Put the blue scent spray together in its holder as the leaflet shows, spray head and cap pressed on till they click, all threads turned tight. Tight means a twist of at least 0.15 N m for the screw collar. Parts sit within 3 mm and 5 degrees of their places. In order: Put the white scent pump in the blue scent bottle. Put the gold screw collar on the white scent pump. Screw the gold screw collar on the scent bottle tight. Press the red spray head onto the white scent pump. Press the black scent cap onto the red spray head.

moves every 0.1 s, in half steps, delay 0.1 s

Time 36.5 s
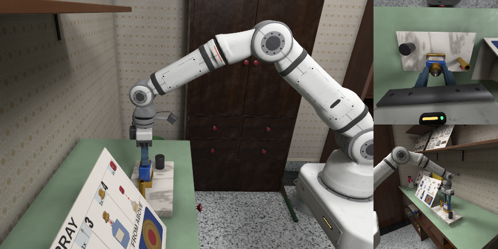C524 R469615427499600500513500401035e553516419

hold
hold
hold
hold
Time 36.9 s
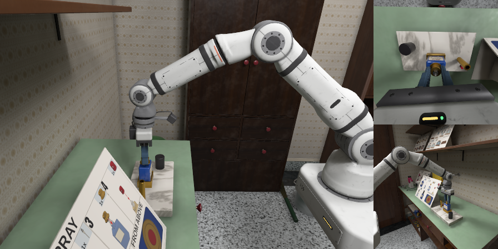C524 R469615427499600500513500401025e553516419

hold
R500500500500540500500
R500500500500582500500
R500500500500604500500
R500500500500606500500
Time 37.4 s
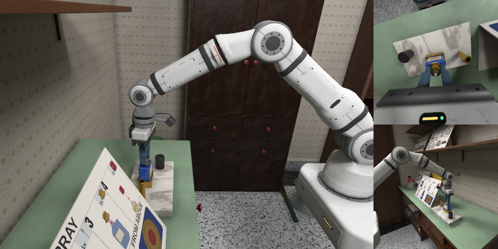C524 R469615427500600500478500402025e553516419

R500500500500606500500
R500500500500606500500
R502500499498606501500
R502500499499606503500
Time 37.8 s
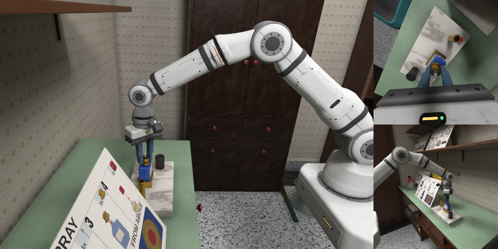C524 R469615427500600500419500442025e553517419

R500502500500606500500
R500502500500606500500
R500502500500606500500
R501502502501600502500
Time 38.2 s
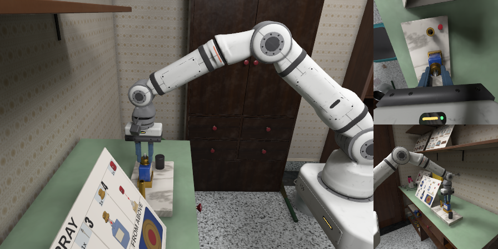C524 R469615427500600500402500520025e553516419

R500502500500566500500
R500502500500530500500
hold
hold
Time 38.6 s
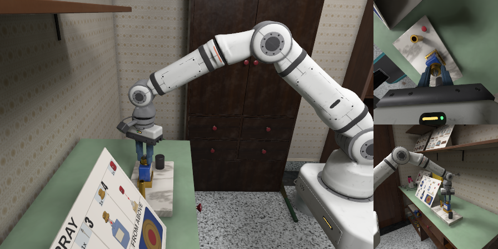C524 R469615427500600500412500547026e553517419

R502500499500500500512
hold
hold
hold
hold
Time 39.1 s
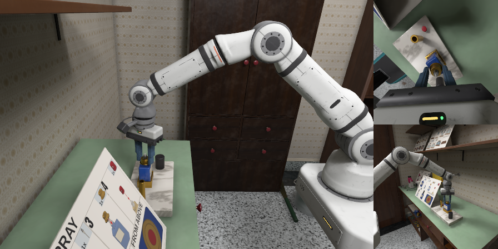C524 R470615427500600500412500547038e553516419

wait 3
R499476498498508504500
R497450490495516507493
R491428468493524511500
R486432444491530512500
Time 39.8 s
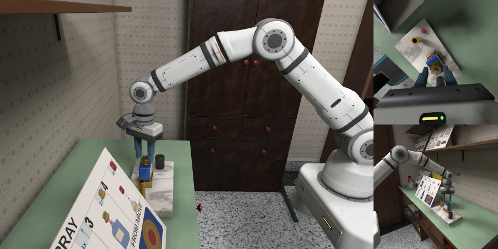C524 R469611426497600499414498552038e555514419

R479468420489532513500
R479510413489532513500
R481554419488532511500
R482578434488532511500
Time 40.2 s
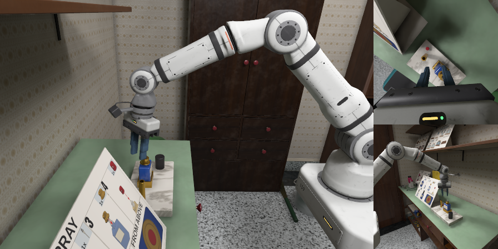C524 R465605410487599493430495571031e557511412

R488594451486532512500
R491596468485530511500
R495578484487524510500
R496554493492516507500
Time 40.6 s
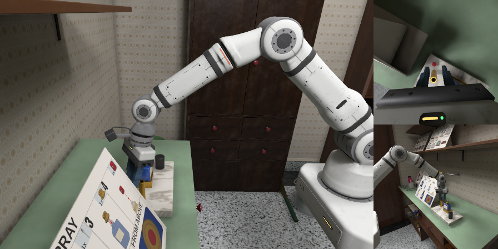C524 R463623401478597488447498585031e553516410

R499530498496510505500
R499516498497506502500
R501508502
R501504502
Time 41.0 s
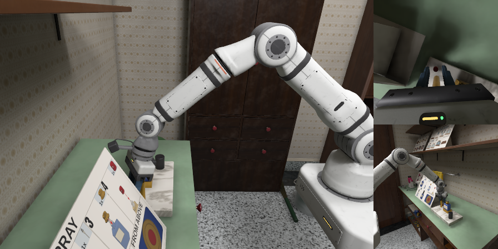C524 R462629401474596486452500588031e551518410

hold
hold
hold
R502498499505490497500
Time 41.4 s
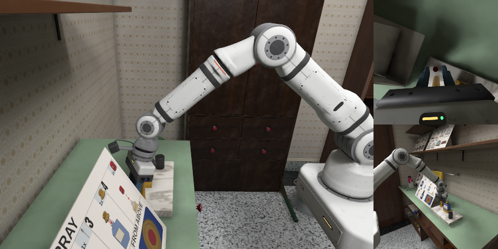C524 R462629401474596486452500588031e551518410

R502496499511478491500
R502496499515470489500
R500496500514470488500
R500498500514470488500
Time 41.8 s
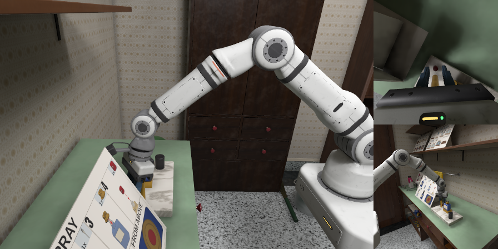C524 R463629401481598490440497580031e550519409

R500502500514470488500
R502506499511470487500
R503504501511470487500
R503506501509474488500
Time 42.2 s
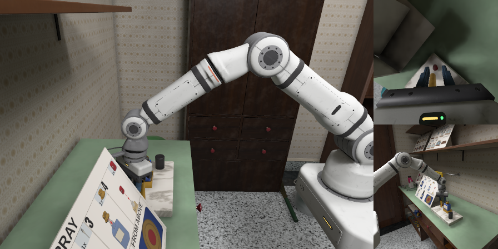C524 R463629401493600496423497563031e547524407

R503504501507478489500
R503504501505484493500
R501502502502490496500
hold
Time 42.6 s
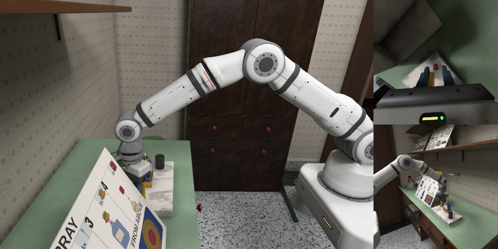C524 R463630401499600500415499553031e545527406

hold
R500500500502500499500
hold
hold
hold
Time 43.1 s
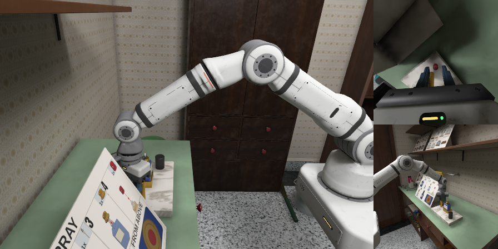C524 R463630401499600500415499553031e545527406

R503510501
R503522501
R500528500
R500522500
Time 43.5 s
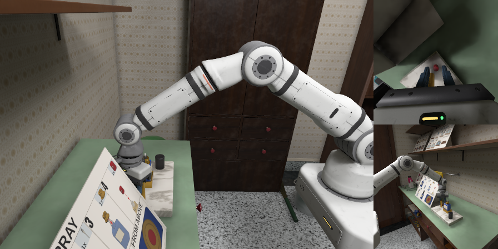C524 R463634401499600500415499553031e544529406

R500512500
hold
hold
R500498500499498498469
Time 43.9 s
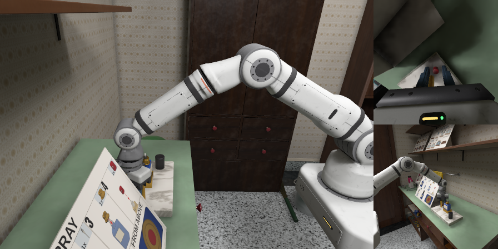C524 R463635401499600500415499553031e543530406

hold
R500500500500500500500
R500500500
hold
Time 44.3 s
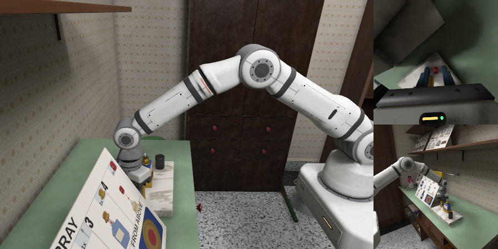C524 R463635401500600500415500552031e543530406

hold
hold
hold
hold
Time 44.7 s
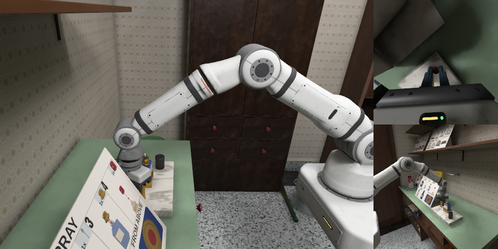C524 R463635401500600500415500552014e543530406

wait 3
R502474503500512500500
R503448510500526500500
R505426520498536501500
R508428530500538500500
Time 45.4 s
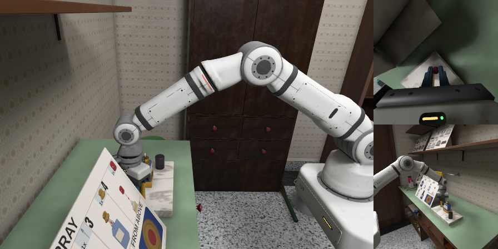C524 R463629402499600500421499562014e546525407

R510430541500540500500
R514432548499540498500
R520430562501538497500
R519434561500538500500
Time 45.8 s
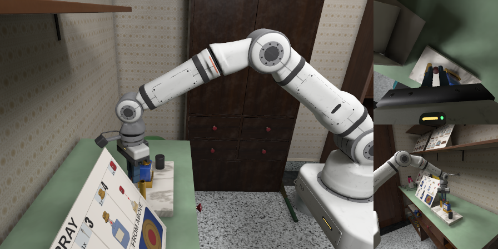C524 R465615410499600499441500581014e551518412

R513444557502540499500
R515452561501540497500
R513464555500532500500
R511480542500524500500
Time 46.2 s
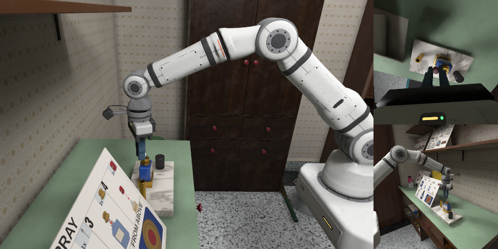C524 R468605421500600500462500593014e554514416

R507496528500516500500
R504506514500510500500
R500508504
R501504502
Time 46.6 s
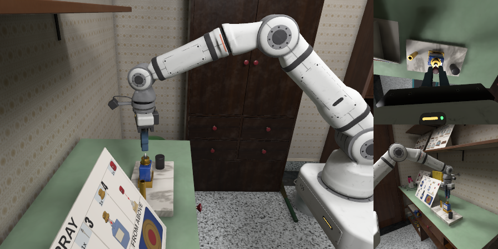C524 R469604427500600500475500597014e556513419

R501502502
R500500500500502500500
R500500500
hold
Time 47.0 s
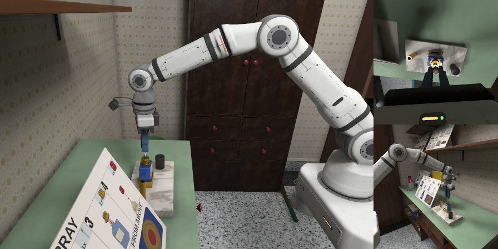C524 R469604427499600500476500597014e556513419

hold
hold
R502510499
R504520500
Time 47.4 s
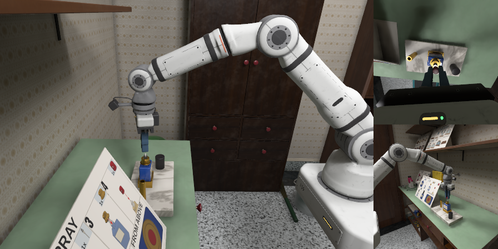C524 R469605427499600500476500597014e556513419

R504526500
R503522501
R500522500
R500520500
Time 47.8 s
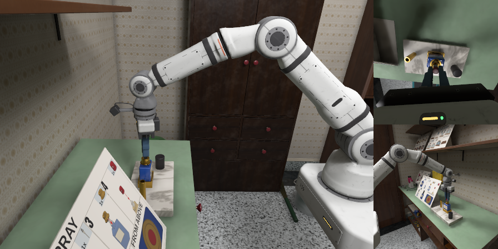C524 R470608427499600500476500597014e555514419

R501522502
hold
hold
R501512502
R501502502
